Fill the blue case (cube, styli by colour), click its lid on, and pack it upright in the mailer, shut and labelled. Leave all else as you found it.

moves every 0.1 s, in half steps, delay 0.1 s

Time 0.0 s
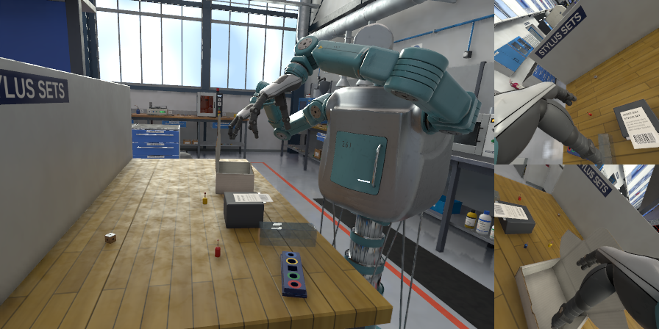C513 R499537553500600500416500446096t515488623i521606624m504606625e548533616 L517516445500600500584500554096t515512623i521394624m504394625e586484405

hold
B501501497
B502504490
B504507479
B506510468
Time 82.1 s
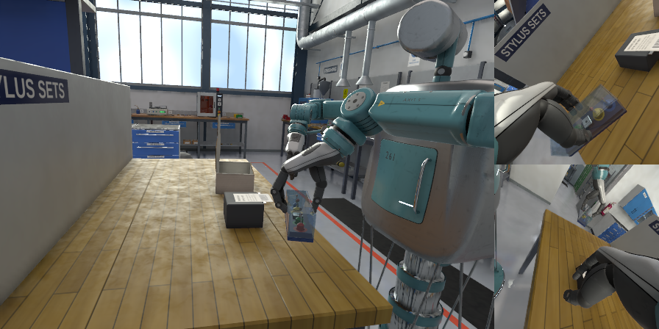C513 R542558482500600500461500408014t515526624i515567625m506543574e579506571 L530552390500600500600500492041t515483624i524427625m506427625e591503324

hold
hold
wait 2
B500496500
B499488500
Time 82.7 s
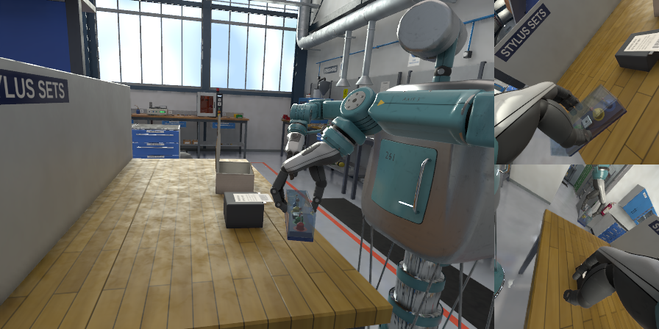C513 R542558482500600500461500408014t515526624i515567625m506543574e579506571 L529552390500600500600500492041t515483624i524427625m506427625e591503325

B497480500
B496472500
B495464499
B494457499
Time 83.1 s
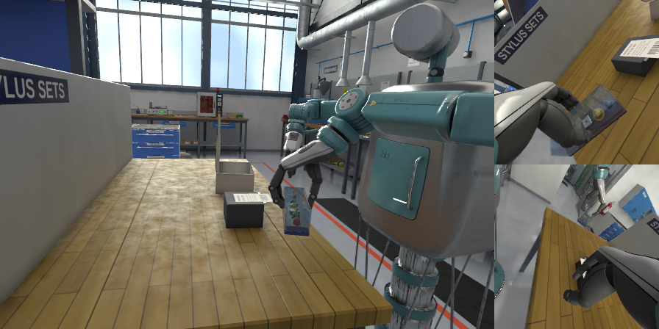C513 R541558490500600500461500408014t515526624i515567625m506543574e579506579 L529552398500600500600500492041t515483624i524427625m506427625e590503333

B493451500
B492446500
B491442500
B491438500
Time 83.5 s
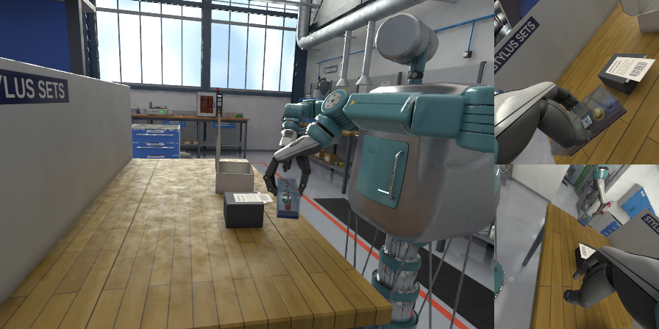C513 R539558512500600500461500408014t515526624i515567625m506543574e577506600 L527552420500600500600500492041t515483624i524427625m506427625e588503354

B491435500
B490433499
B490432499
B490432500
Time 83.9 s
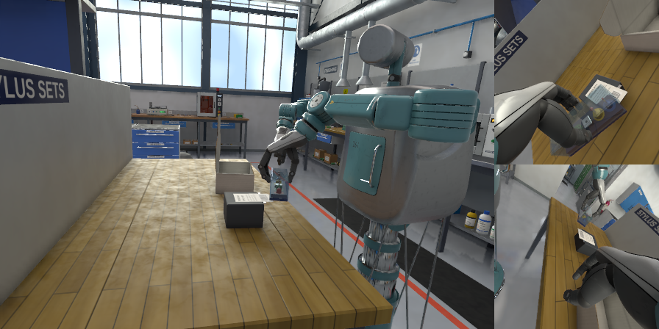C513 R537558541500600500461500408014t515526624i515567625m506543574e575506629 L525552449500600500600500492041t515483624i524427625m506427625e586503383

B491433500
B491435500
B491438499
B491442499
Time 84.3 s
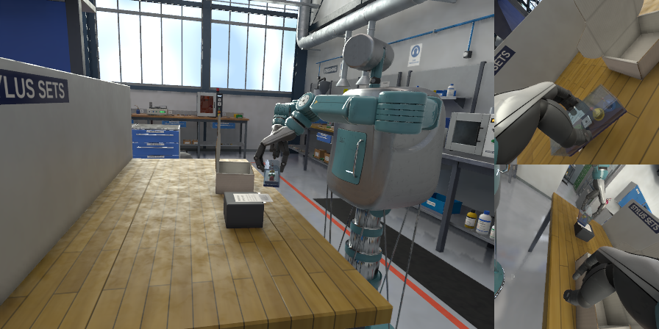C513 R534558575500600500461500408014t515526624i515567625m506543574e573506666 L522552483500600499600500492041t515483624i524427625m506427625e583503420

B492447500
B493452500
B494458500
L500498498 B495465500
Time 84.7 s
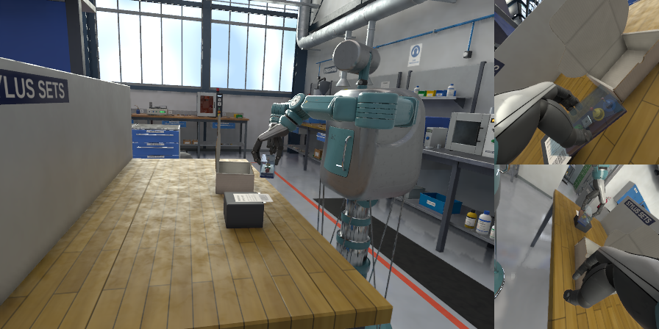C513 R533558598500600500460500408014t515526624i515567625m506543574e571506688 L520552506500600499600500492041t515483624i524427625m506427625e581503442

B497473500
B498481500
B498489500
hold
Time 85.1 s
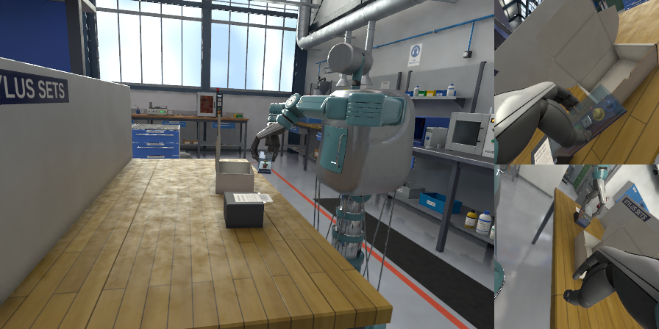C513 R532559609500600500460500408014t515526624i515567625m506543574e570506698 L519552517500600499600500492041t515483624i524427625m506427625e581503451

hold
hold
hold
hold
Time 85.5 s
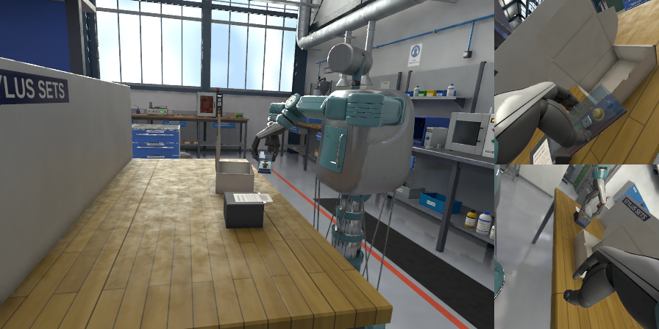C513 R532558609500600500460500408014t515526624i515567625m506543574e570506697 L519552517500600500600500492041t515483624i524427625m506427625e581503451

hold
hold
L489498515500498500500
L479498532
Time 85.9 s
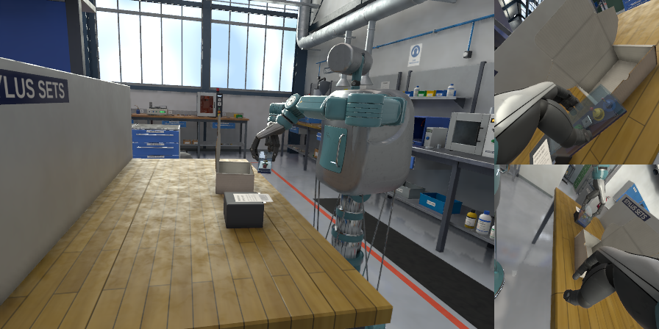C513 R532558609500600500460500408014t515526624i515567625m506543574e570506697 L520552517500600500600500492041t515483624i524427625m506427625e581503451

L465498552500496500500
L454500563500492500500
L449500573500492500500
L445500578500492502500e442498580
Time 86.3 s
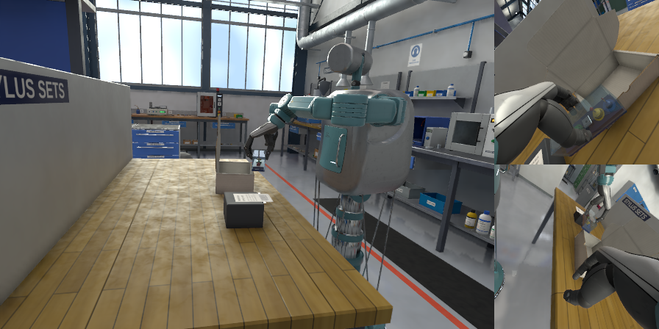C513 R532558610500600500460500408014t515526624i515567625m506543574e570506697 L512552527500600499600500495041t515483624i524427625m506427625e571504460

L446498580502492502500e446496586
L445498578502492502500e454498585
L449500573500492500500e462500584
L454498565500494502500e470500579
